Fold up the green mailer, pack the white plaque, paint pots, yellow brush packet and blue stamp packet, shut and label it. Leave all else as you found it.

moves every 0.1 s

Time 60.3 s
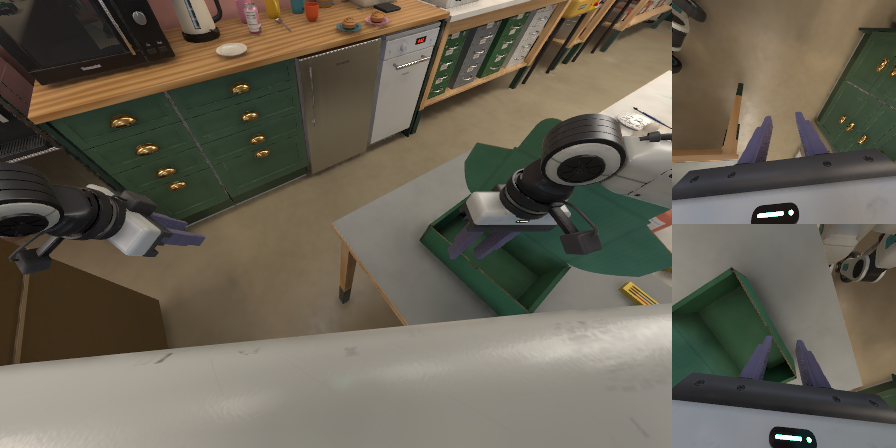C557 R568608302500600500400500500045e631541265 L420606313507592539417483554044e363530229 E495557

B488499579
B488499576
B488499573
B489499569
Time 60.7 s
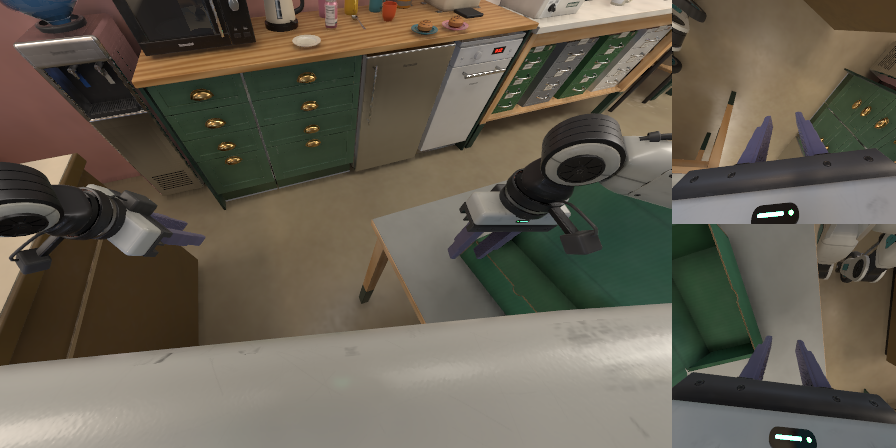C557 R568608302500600500400500500045e632541262 L420606313507592539417483554044e363530234 E495557

B490500566
B490500562
B491500557
L501500500 B492499552
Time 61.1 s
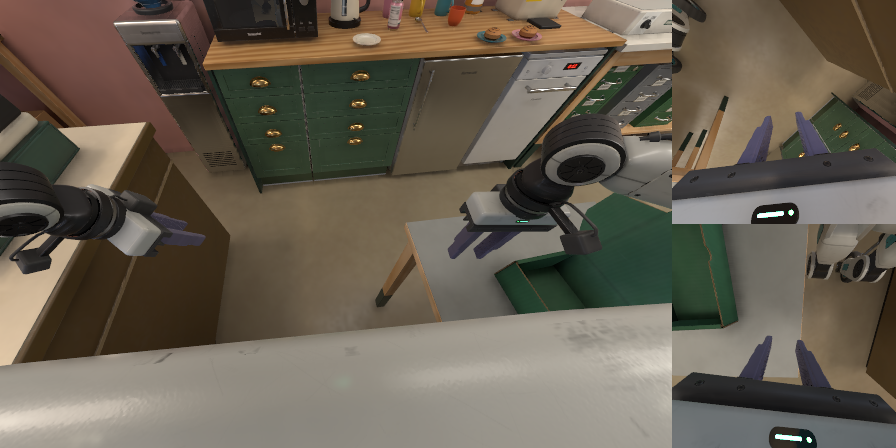C557 R569608302500600500400500500045e632541262 L420606313507592539417483554044e364530234 E495557

R501500500 B493499547
B493500542
B494500536
L500500500 B495500530
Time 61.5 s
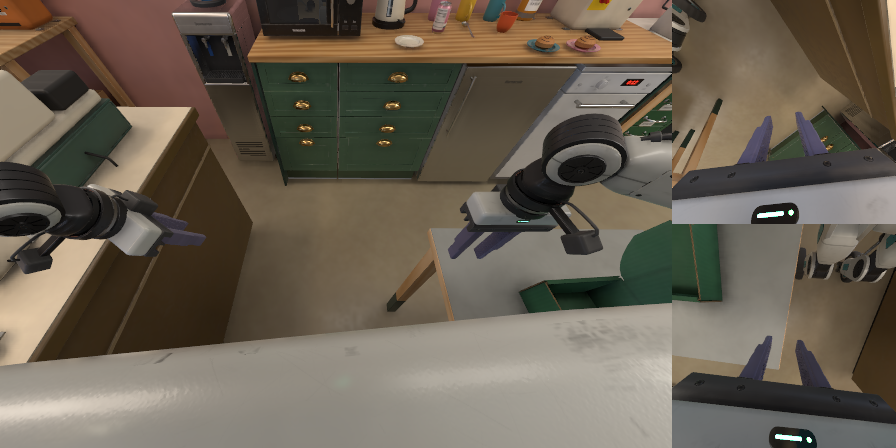C557 R569608302500600500400500500045e631541263 L420606314507592539417483554044e363530232 E495557

B496500524
B497500518
R501500499 L500500501 B498500512
B499500506
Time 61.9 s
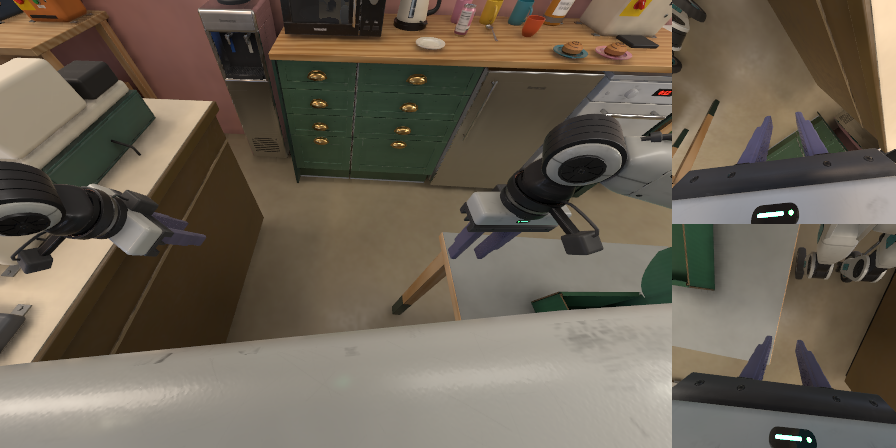C557 R569608302500600500400500500045e632541262 L420606314507592539417483554044e364530234 E495557

B497500500
B489500496
B479500493
B468500490
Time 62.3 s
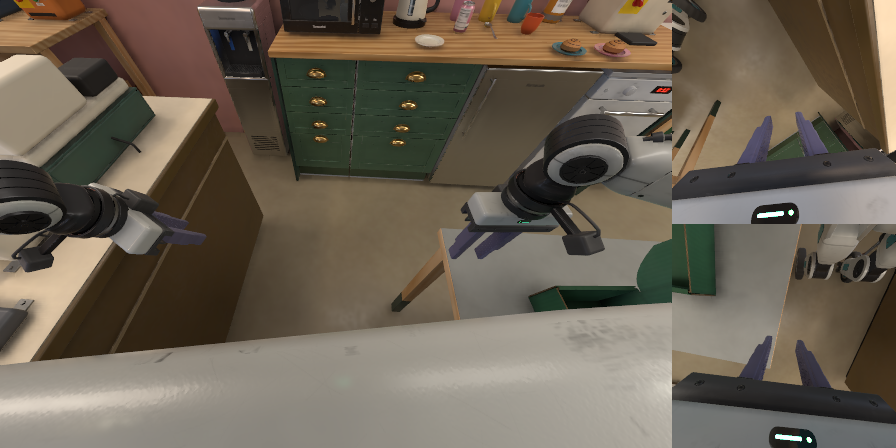C557 R569608301500600500400500500045e633540258 L420606314507592539417483554044e364530233 E495557

B459500487
B451501484
B445501482
B439501480
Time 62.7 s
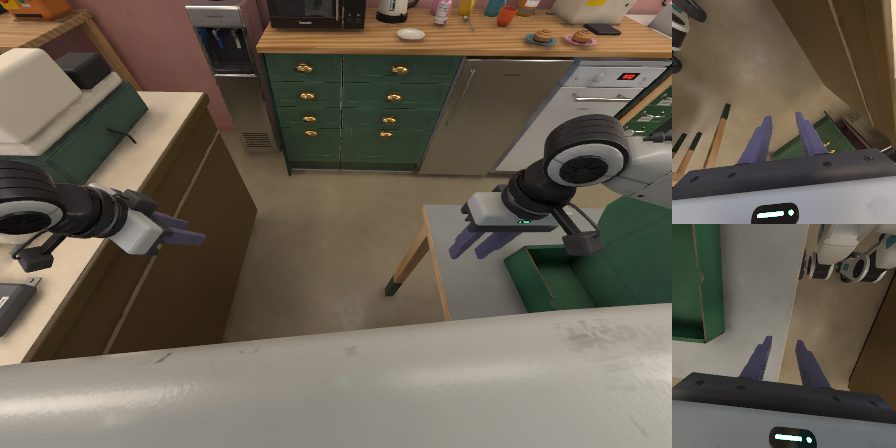C557 R569608301500600500400500500045e632540261 L420606314507592539417483554044e364530235 E495557

L501499500 B435501479
B433502478
B433502478
B434501478
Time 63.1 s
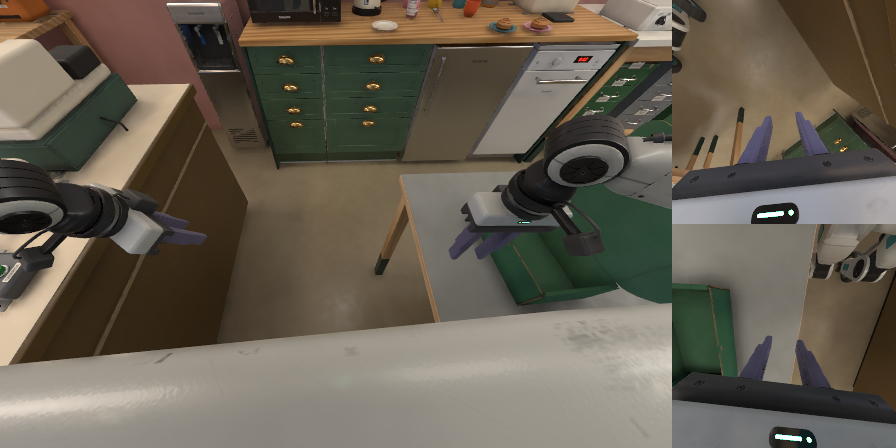C557 R569608301500600500400500500045e633541256 L420606314507592539417483554044e364530233 E495557

B436501479
B440501480
B445501482
L499501500 B452501485
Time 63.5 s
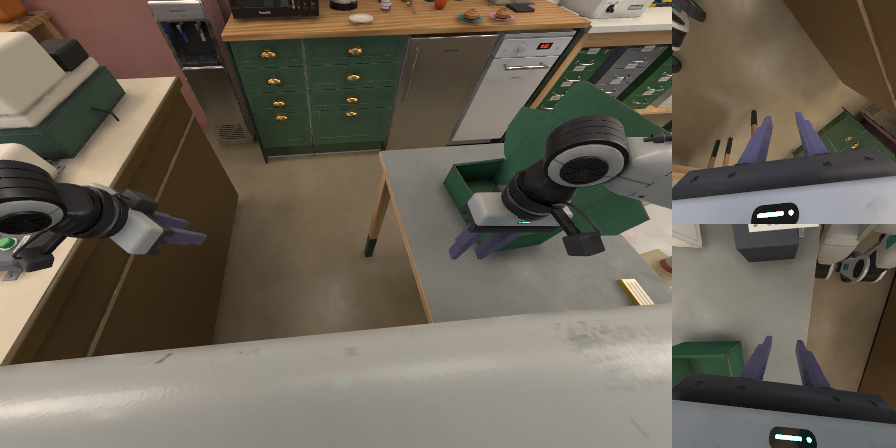C557 R569608302500600500400500500045e632541261 L420606314507592539417483554044e364530236 E495557

B460501487
B469500490
B478500493
B489500496
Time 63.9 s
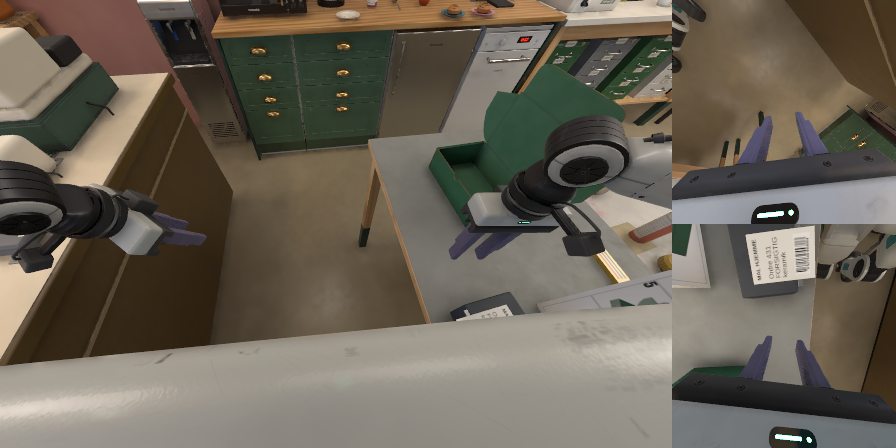C557 R569608302500600500400500500045e632541261 L420606314507592539417483554044e363530235 E495557

hold
hold
hold
hold
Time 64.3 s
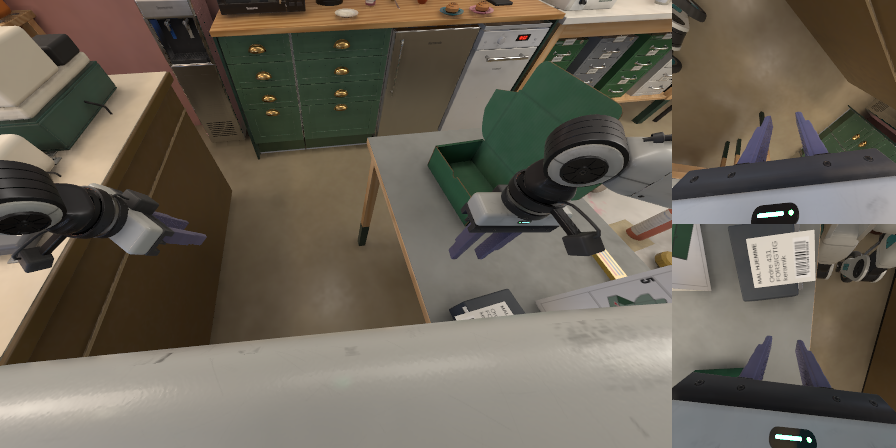C557 R569608301500600500400500500045e632540261 L420606314507592539417483554044e364530235 E495557

hold
hold
R518500502
R538500503500499500500
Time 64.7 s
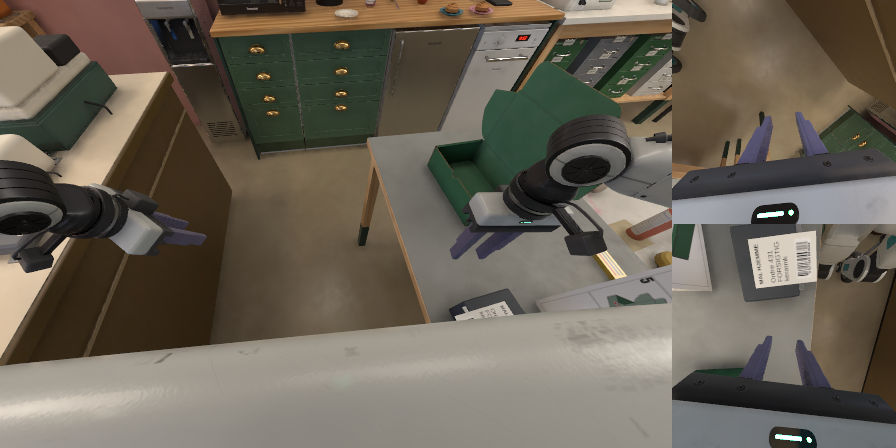C557 R572608302500600500400500500045e633539258 L420606314507592539417483554044e364530235 E495557

R550500504
R554500504500498500500
R555500505
R555499505500498500500
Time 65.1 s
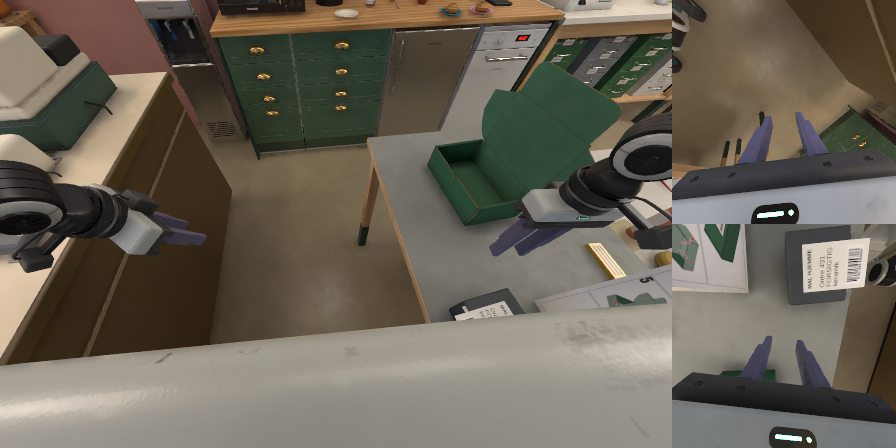C557 R594608304500600500400500498045e637531243 L420606314507592539417483554044e364530235 E495557

R556499505
R556500505500499499500
R555500505500498499500
R555500505500498499500
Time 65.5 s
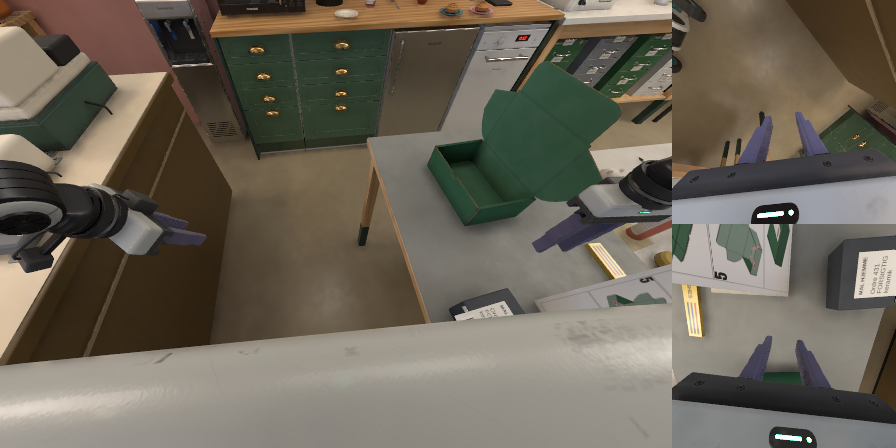C557 R619608306499600500400499495045e638526235 L420606314507592539417483554044e364530235 E495557

R556500505
R556500504500499499500
R556500504500498499500
R555500503500498499500
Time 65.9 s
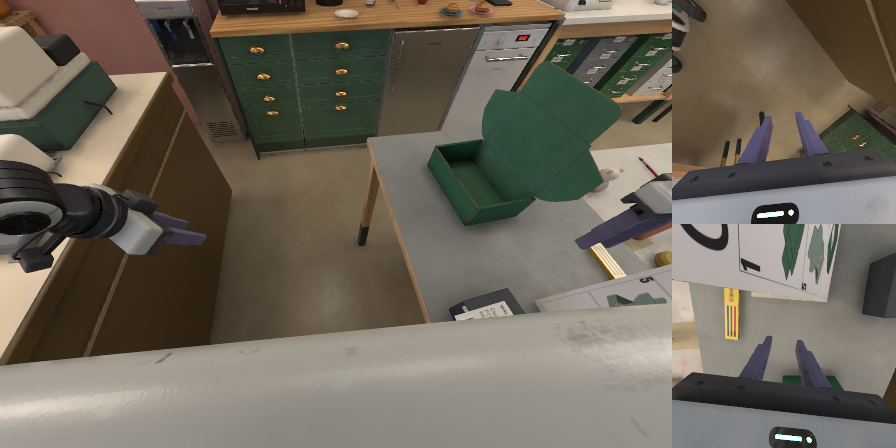C557 R640608308499600500400499494045e638526235 L420606314507592539417483554044e364530235 E495557

R554500500500498499500
R554500494
R552501484500499499500
R547501475500499499500e501501494
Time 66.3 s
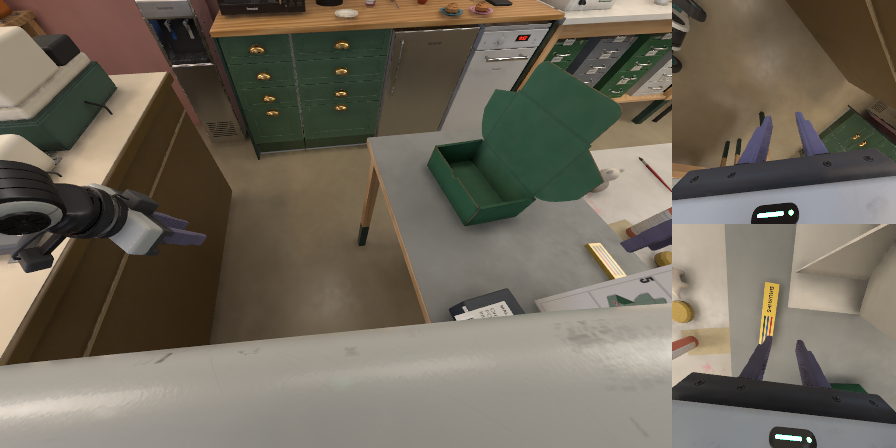C557 R664608306499600500400499491045e638528237 L420606314507592539417483554044e364530235 E495557

R540501465
R533502457500501499500
R525502450500502499500
R517502448500502499532
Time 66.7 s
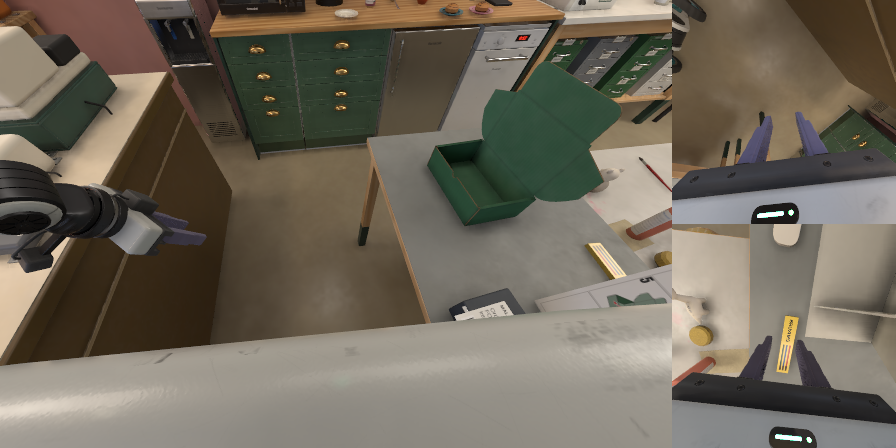C557 R681609287500600500400500492045e637524229 L420606314507592539417483554044e364530235 E495557

R511502446
R508502446500501500500
R508502446500502500500
R508502445500502500500
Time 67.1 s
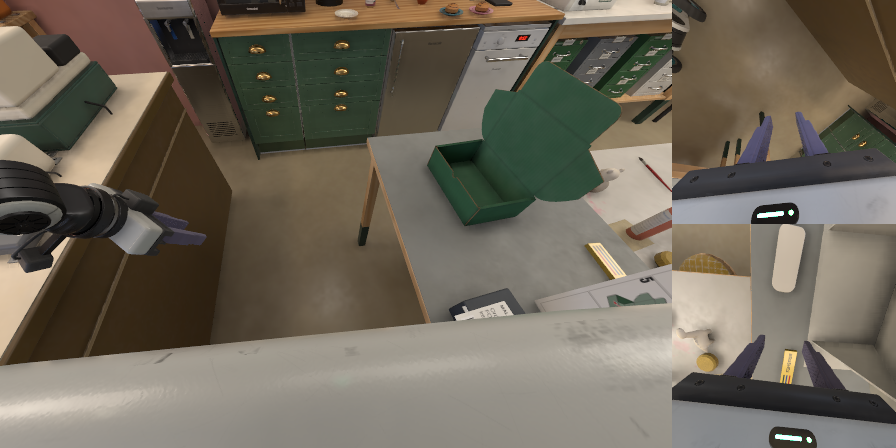C557 R686610263500600500400500494077e634517214 L420606314507592539417483554044e364530235 E495557

R507502445500502501500
R507502445
R508502445499502500500
R508502446
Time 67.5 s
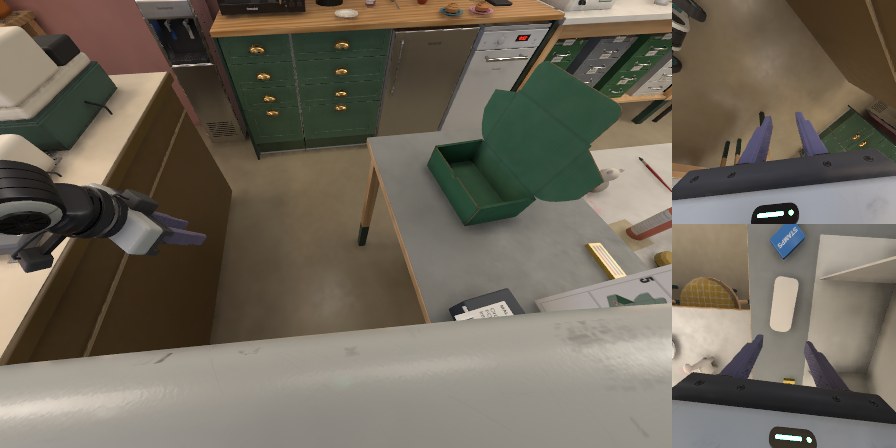C557 R689611239500600500400500497077e630515202 L420606314507592539417483554044e364530235 E495557

R507502453500501500500
R506502460500501500500
R504501472
R502500482499501500500
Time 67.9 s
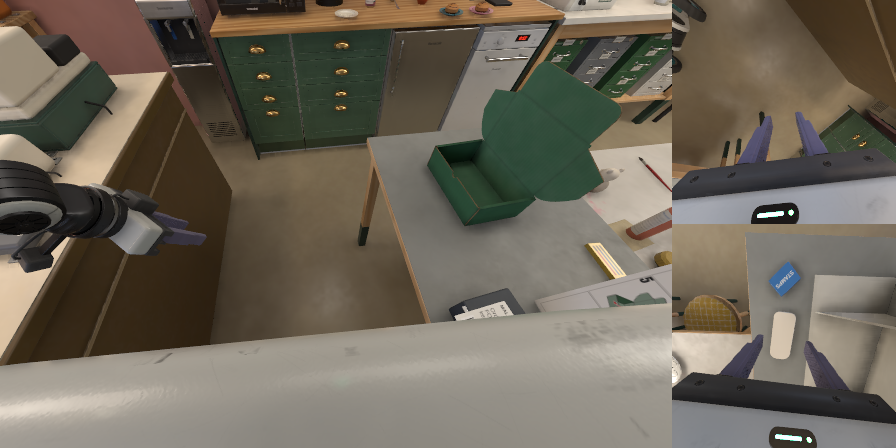C557 R691612223500600500400500498077e626517195 L420606314507592539417483554044e364530235 E495557

R501500492
hold
hold
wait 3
R501499500
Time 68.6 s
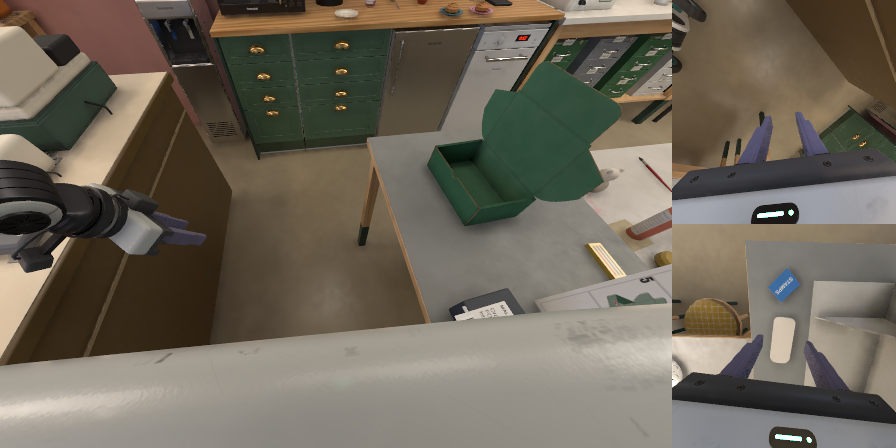C557 R692612219500600500400500499077e626517195 L420606314507592539417483554044e364530235 E495557

hold
hold
hold
R501518501
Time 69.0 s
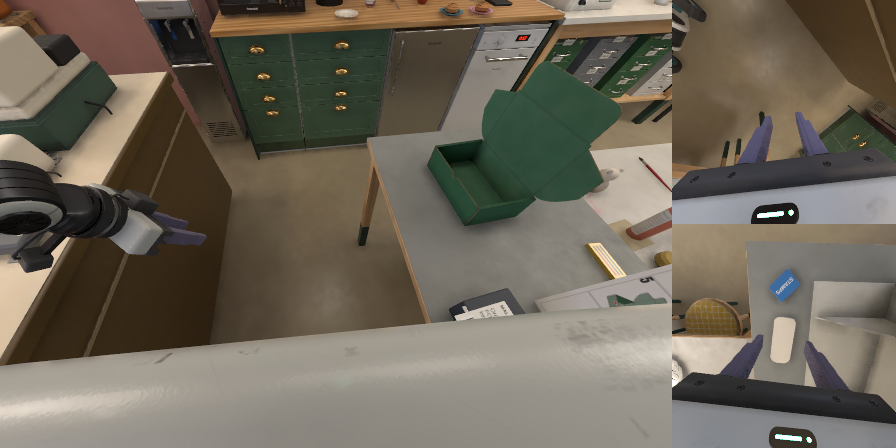C557 R692612219500600500400500499077e626517195 L420606314507592539417483554044e364530235 E495557

R501535502500499500500
R502544503
R502544501
R501535501
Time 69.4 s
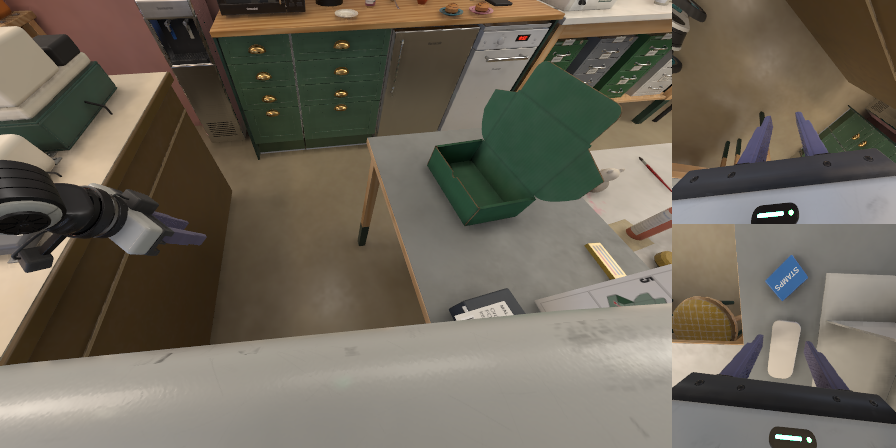C557 R692631220500600500400500498077e630527199 L420606314507592539417483554044e364530235 E495557

R501523500
R500511500
R500503500
hold
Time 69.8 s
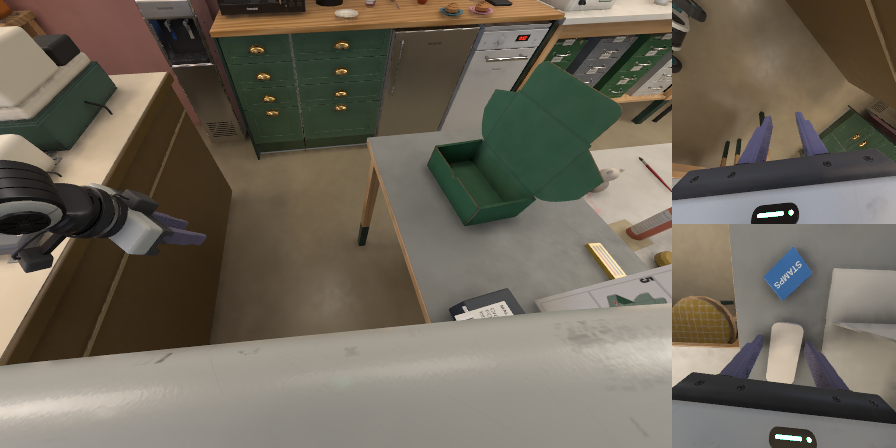C557 R693635220500600500400500498077e631530200 L420606314507592539417483554044e364530235 E495557

R500499499500499500460
R500500500500499500460
R500501500500500500460
hold
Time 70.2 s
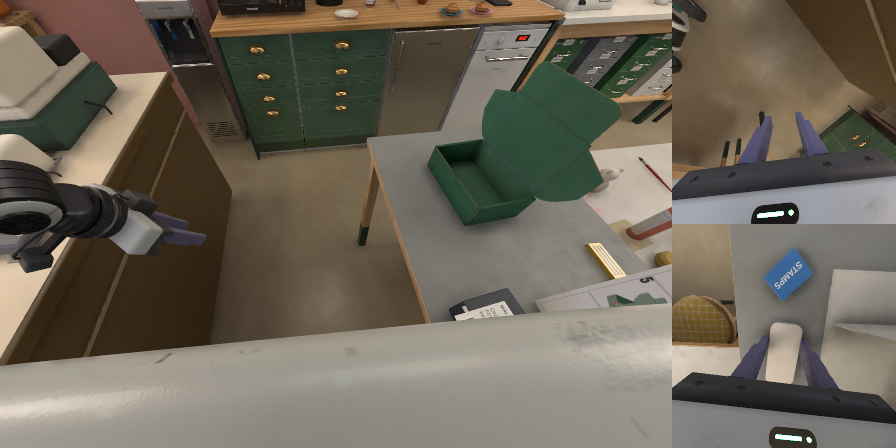C557 R693635220500600500400500497056e631531200 L420606314507592539417483554044e364530235 E495557

R500500500500500500460
R500500500500500500490
R500500500500500500490
R500500500500500500490
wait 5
R500492500
R500482502
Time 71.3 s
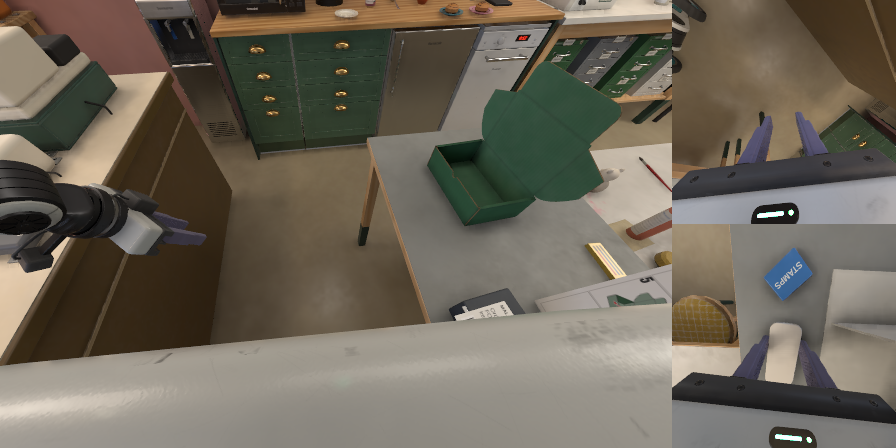C557 R693634220500600500400500497056e630530200 L420606314507592539417483554044e363530235 E495557

R498469510
R497460521500499500500
R494468535500498500500
R492482547500498501500
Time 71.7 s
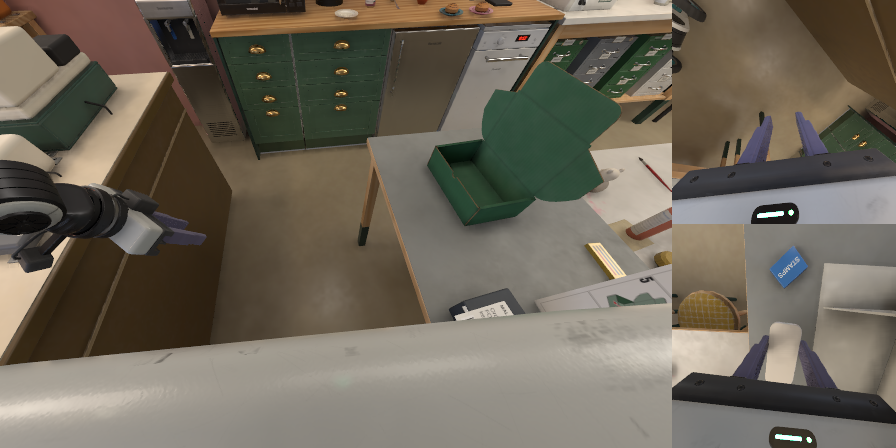C557 R691620229501600499400501496056e630521200 L420606314507592539417483554044e364530235 E495557

R492490554501498501500
R492492554501498500500
R491492554500498500500
R491492554500498500500
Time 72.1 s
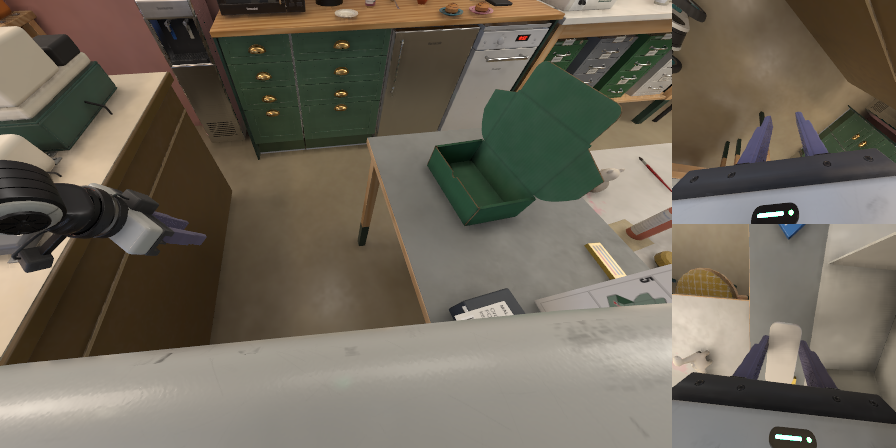C557 R688616252500600499400500493056e633520210 L420606314507592539417483554044e364530235 E495557

R492492554501498500500
R492491553501498500500
R492491554
R491492554500498500500
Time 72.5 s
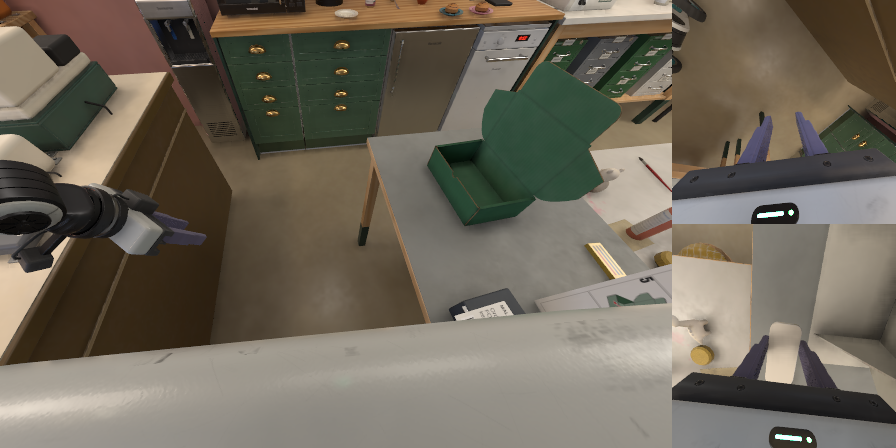C557 R684612276500600500400500490056e637523222 L420606314507592539417483554044e364530235 E495557

R488492553
R483491551501498500500
R474492545501497499500
R464493538
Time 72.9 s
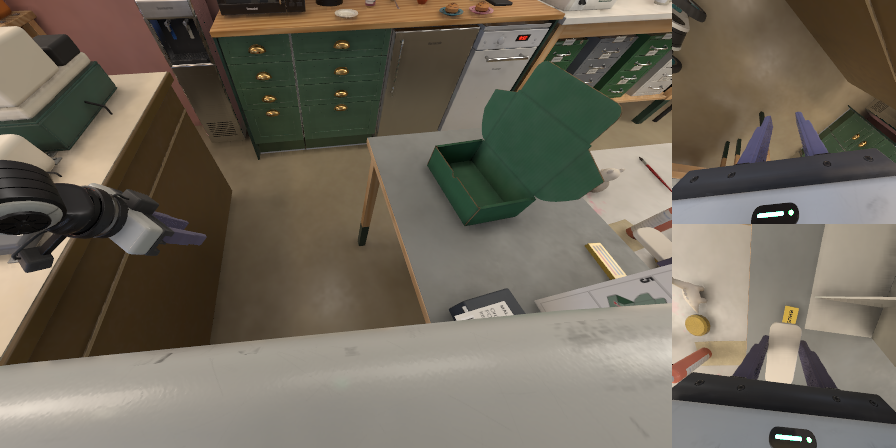C557 R676609297500600500401500487056e638528235 L420606314507592539417483554044e363530235 E495557

R455494526500498500500
R449496514500498501500
R446498503501498501500
R445498497501498501500
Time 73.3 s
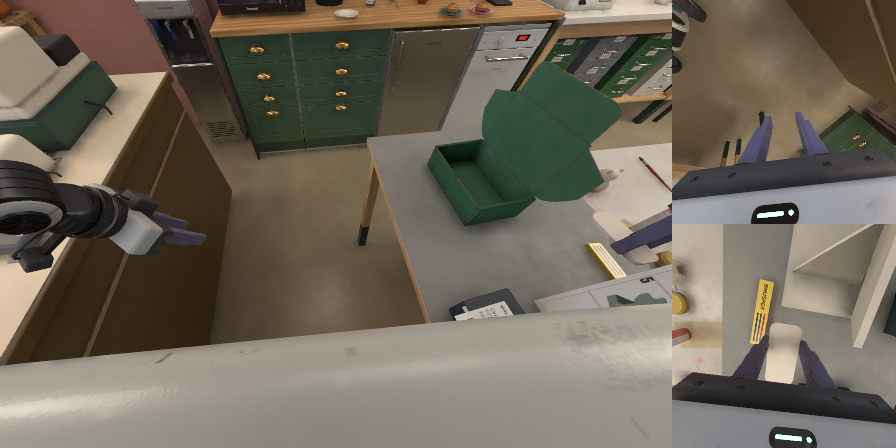C557 R655607305501600500401501484056e638527233 L420606314507592539417483554044e364530235 E495557

R445499495500498501500
R445499498500498501500
R447500506500498502500
R449501516499498502500
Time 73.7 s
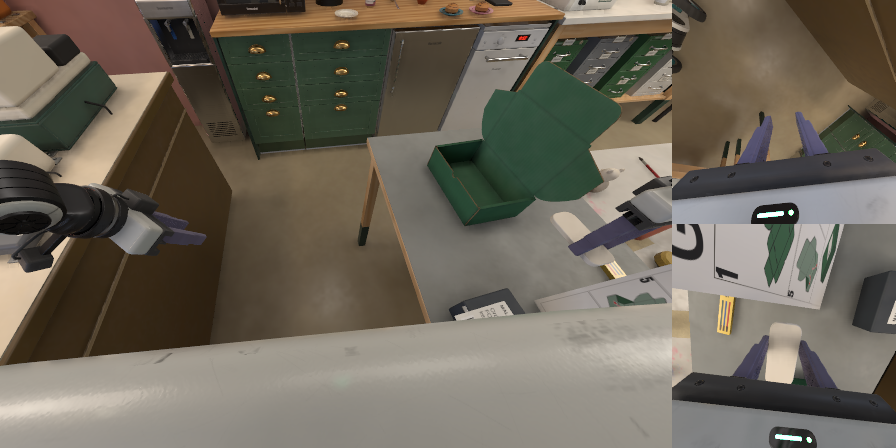C557 R634607304501600500402501481056e638525231 L420606314507592539417483554044e364530235 E495557

R457502529
R467502541500499500500
R478502549
R486502553e488520551
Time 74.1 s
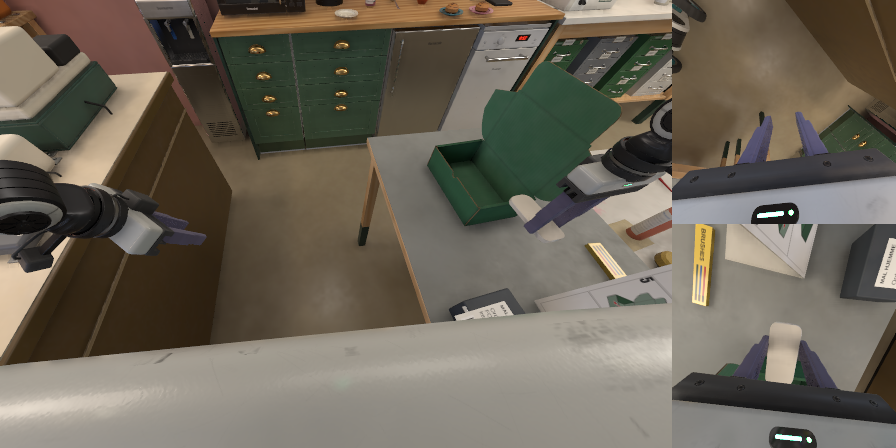C557 R617608318500600499402500479056e636535250 L420606314507592539417483554044e364530235 E495557

R491502554
R494502555
R495503555
R494503554
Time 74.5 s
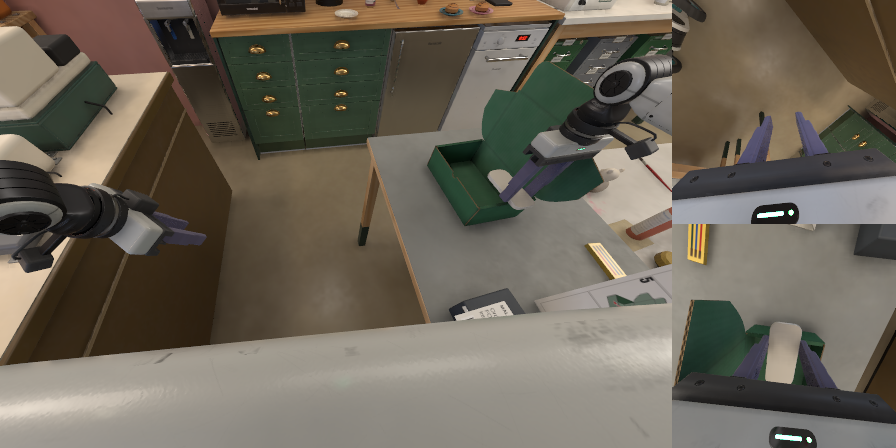C557 R613609342500600499402499480056e627542272 L420606314507592539417483554044e364530235 E495557

R495506546
R497510536
R500513520
R501513507
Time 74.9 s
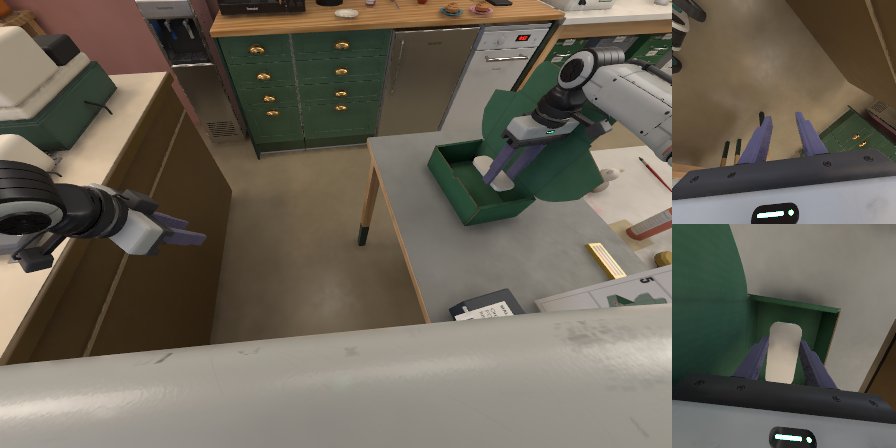C557 R611613360500600499402500480056e616545286 L420606314507592539417483554044e364530235 E495557

R502508500
hold
hold
hold
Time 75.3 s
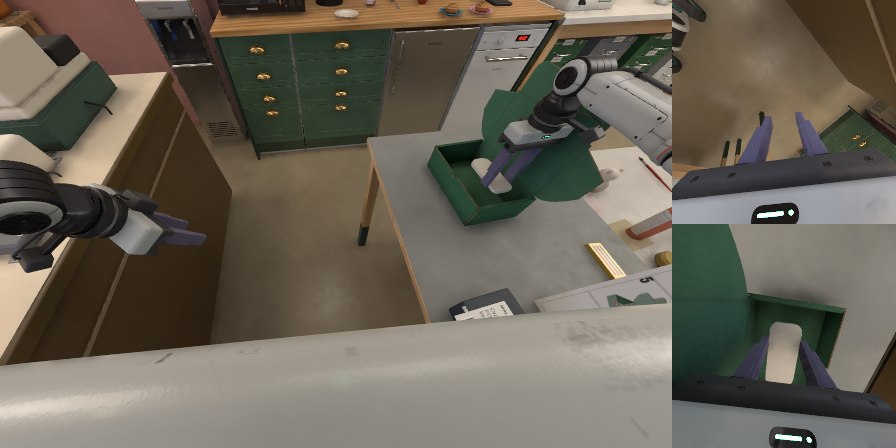C557 R611615360500600500402500479056e616545286 L420606314507592539417483554044e364530235 E495557

R501515500
R501531501
R501538501e494511503
R501535501
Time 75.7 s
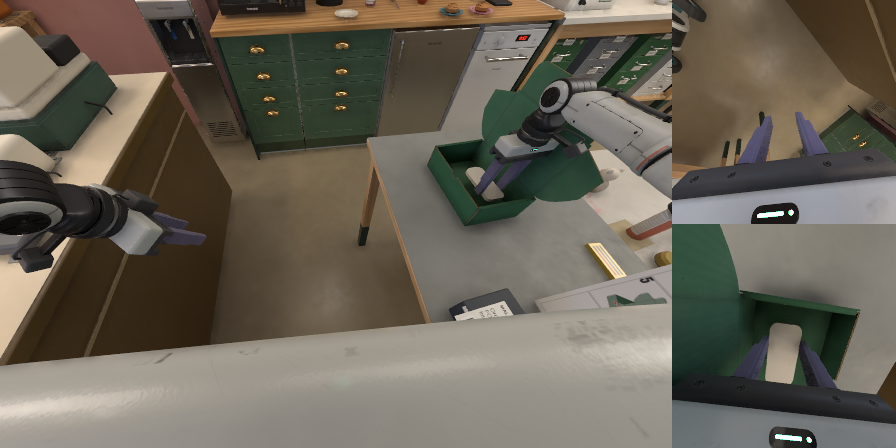C557 R612626361500600499402500479056e614549286 L420606314507592539417483554044e363530235 E495557

R501526500
R501516500501500500510
R500507500500500500509
R499502500500500500500
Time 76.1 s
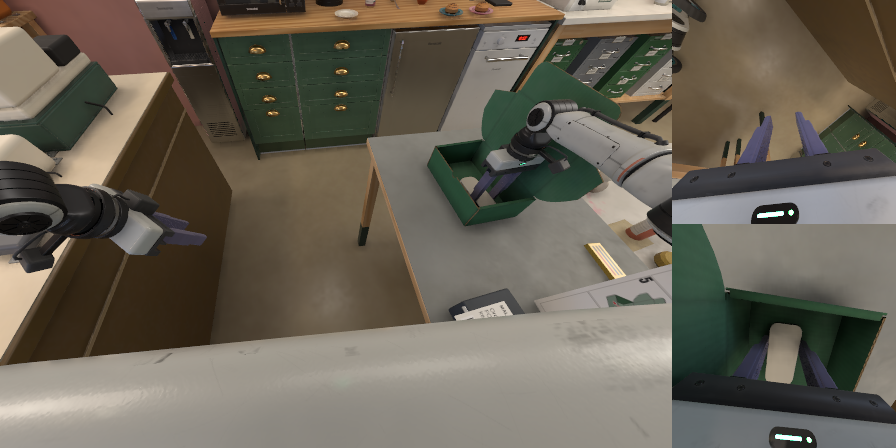C557 R612634361500600500402500480056e612552287 L420606314507592539417483554044e364530235 E495557

hold
hold
hold
hold
hold
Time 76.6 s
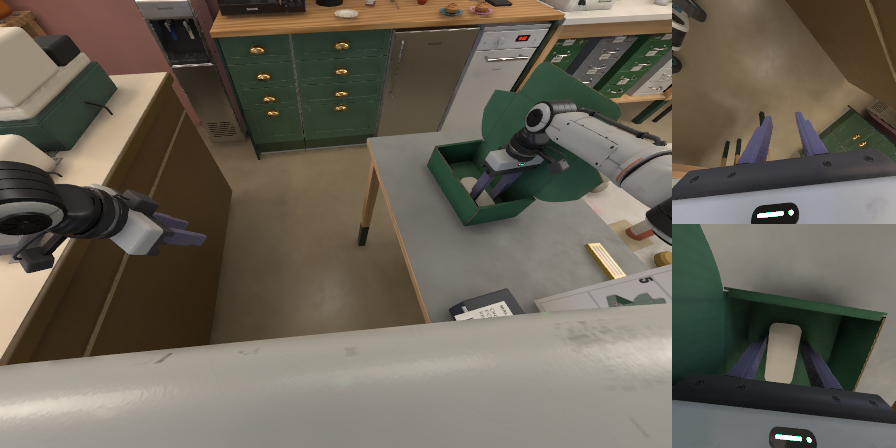C557 R612634361500600500402500480065e612552287 L420606314507592539417483554044e364530235 E495557

R500488500
R500474500
R499459500
R497451497
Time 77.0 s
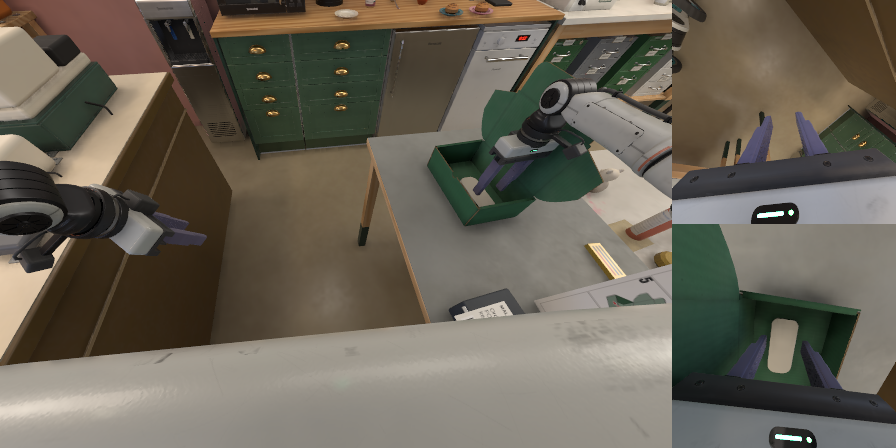C557 R611621361500600500402500480065e614549286 L420606314507592539417483554044e364530235 E495557

R492453487
R489462474
R486479461e526488469
R484494453499499501500
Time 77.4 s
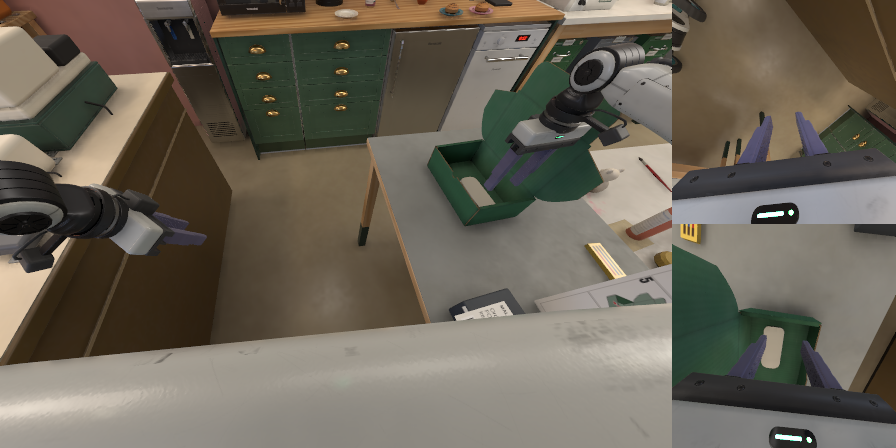C557 R607608351501600501402501479065e623542277 L420606314507592539417483554044e364530235 E495557

R485502457500494502500
R488502465500488502500
R489502468501483503500
R489502468501481503500
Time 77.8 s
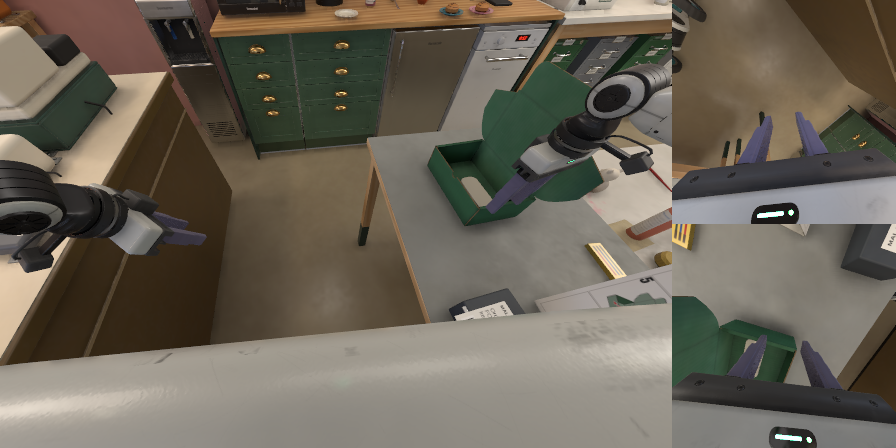C557 R601608332498600503408499461065e631540263 L420606314507592539417483554044e364530235 E495557

R489501468501481503500
R489501468501481503500
R489501468502481502500
R489501467502481502500
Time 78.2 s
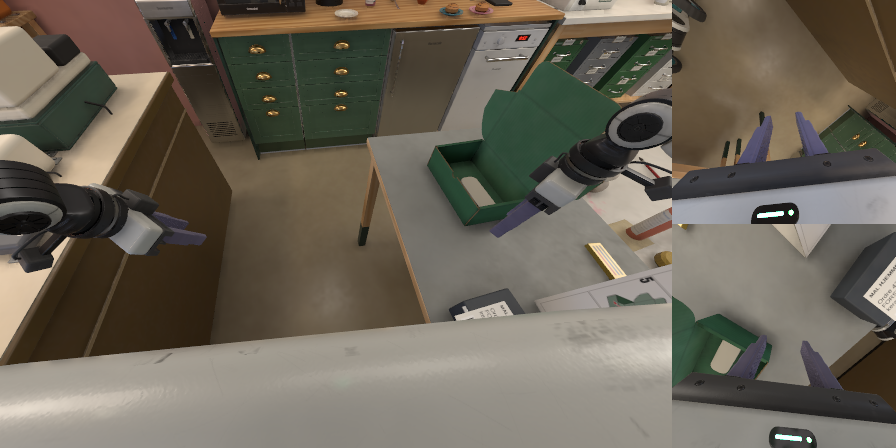C557 R596608318494600505423499436065e636535251 L420606314507592539417483554044e364530235 E495557

R489501467501481503500
R489501468501481503481
R489501468502481503500
R490501468502481502500
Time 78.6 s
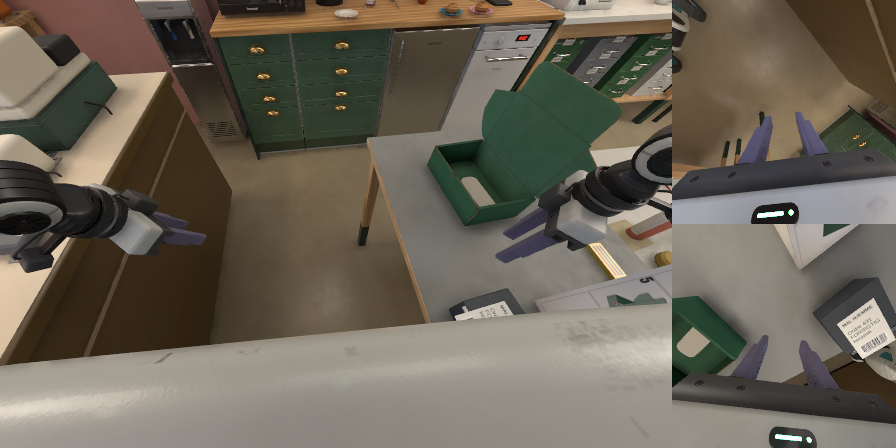C557 R592609304489599506445499417048e638529239 L420606314507592539417483554044e364530235 E495557

R490501467501482502500
R489501468501482502500
R490500472501483502500e499491478
R492500477501486502500e499494480
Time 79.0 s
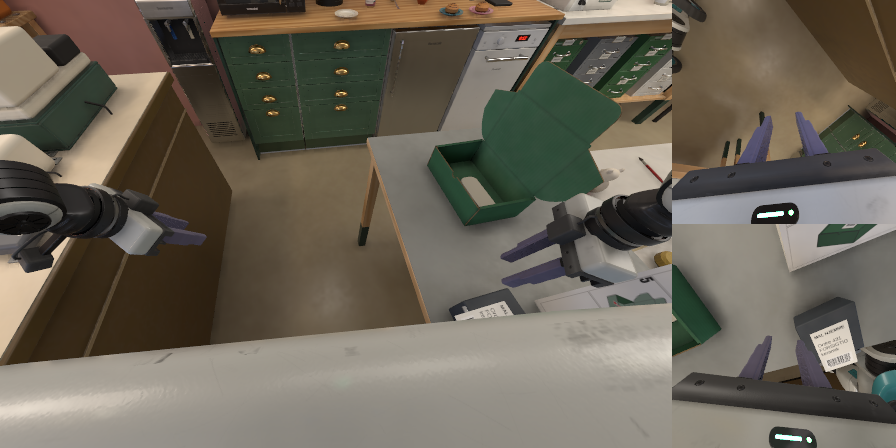C557 R587609291485599505468500405046e637524229 L420606314507592539417483554044e364530235 E495557

R495500484501491502500
R497501490500494501500
R498501495
hold
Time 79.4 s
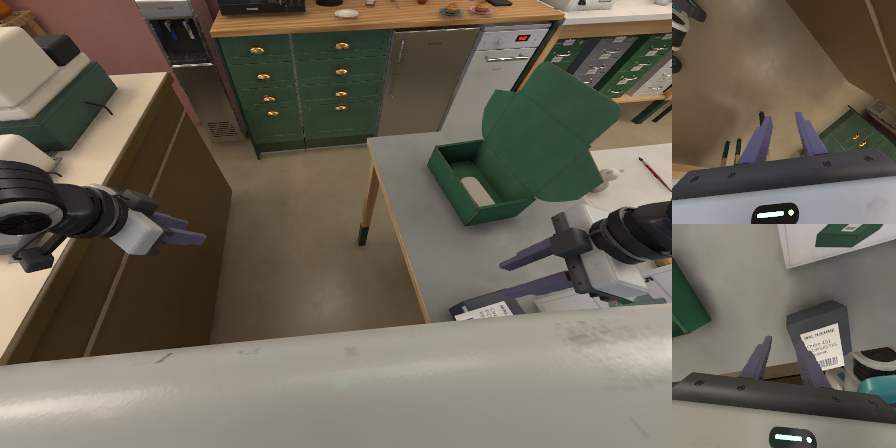C557 R586609288484599504476500403046e637522225 L420606314507592539417483554044e364530235 E495557

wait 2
B500500498
B501500491
B500500480
R501500500 B500500469
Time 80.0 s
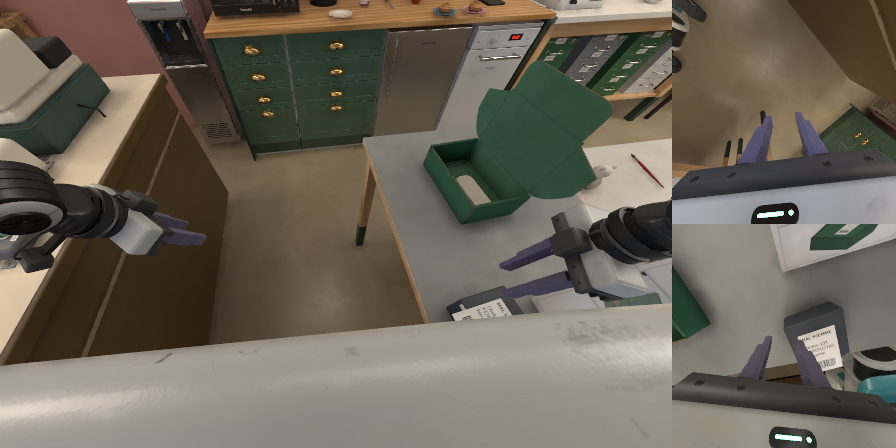C557 R586609288484599504475500403046e637523225 L420606314507592539417483554044e364530235 E495557

L501500500 B500500460
B500500452
R500500500 B500500443
B500500436
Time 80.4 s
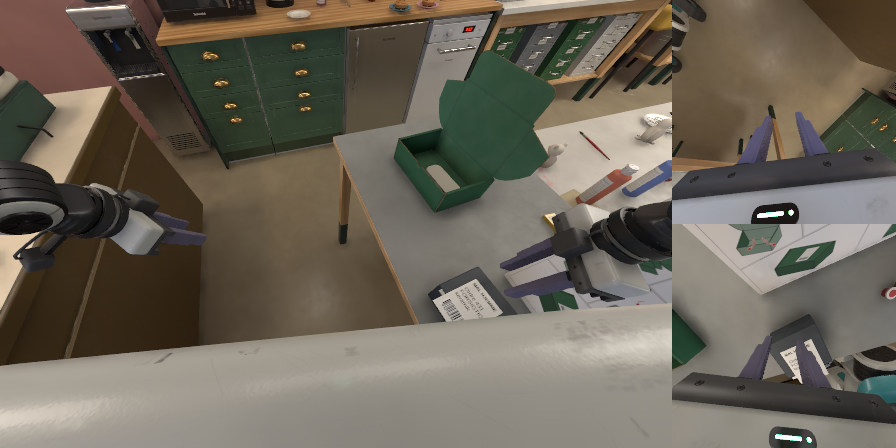C557 R586609287484599504475500403046e637522224 L421606314507592539417483554044e364530235 E495557

L501499500 B500500430
R500500499 B500500426
L500500501 B500500423
B500500421
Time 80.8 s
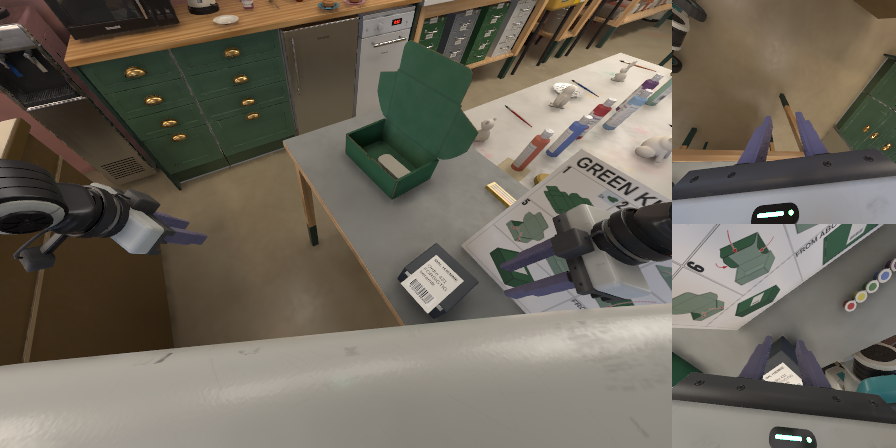C557 R586609287483599504475500403046e637522224 L421606314507592539417483554044e364530236 E495557

L500500500 B500500420
B500500421
B500500424
B500500427
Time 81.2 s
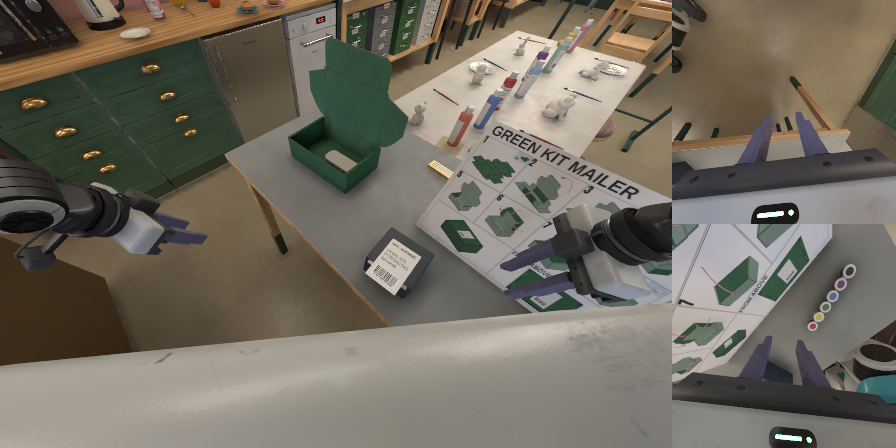C557 R586609287483599504475500403046e637522224 L421606314507592539417483554044e364530236 E495557

B500500432
B500500438
R500500501500500500500 B500500446
B500500454
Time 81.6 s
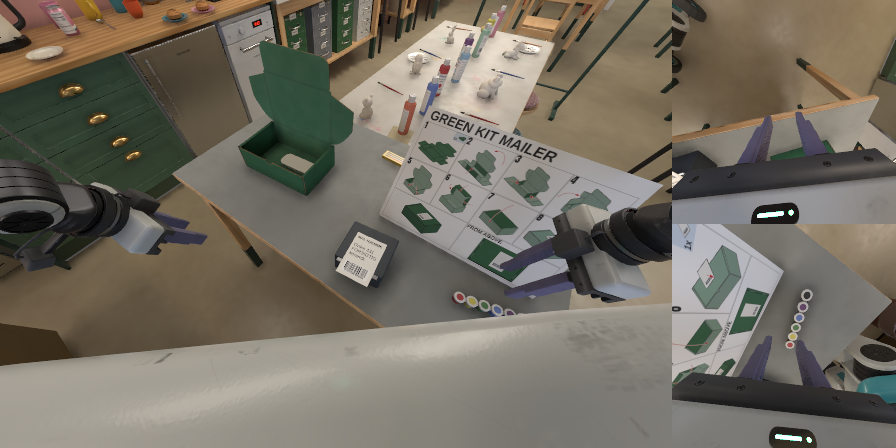C557 R586609287483599504475500403046e637522221 L421606314507592539417483554044e364530238 E495557

B500500463
L499500499 B500500473
B500500483
R499500500 L499500499
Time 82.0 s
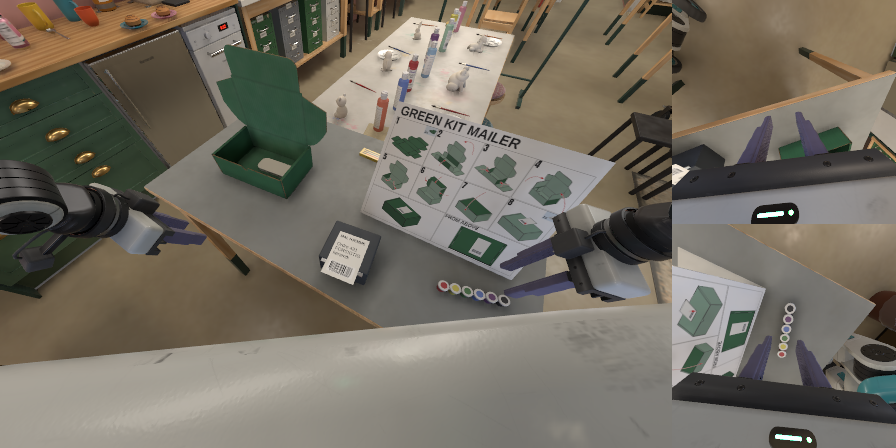C557 R586609288483598504475500403046e637522224 L420606314507592539417483554044e364530235 E495557

hold
hold
hold
hold
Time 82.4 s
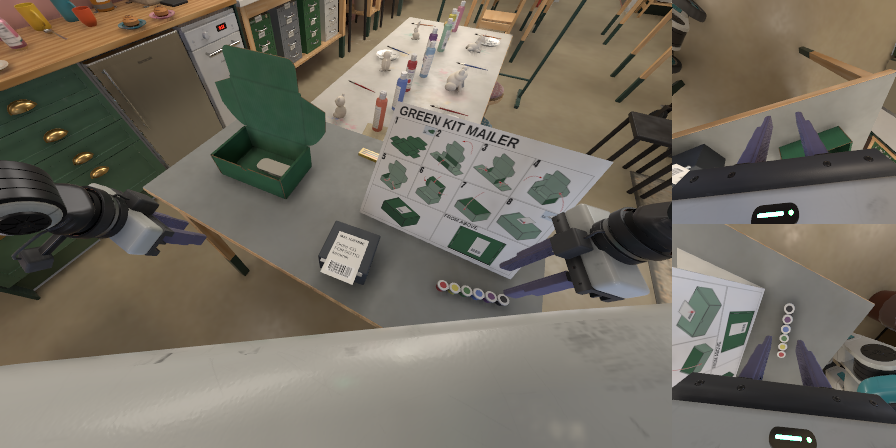C557 R586609288483599504475500403046e637522224 L420606314507592539417483554044e364530235 E495557

R501518499
R501537498
R501545497
R501543498
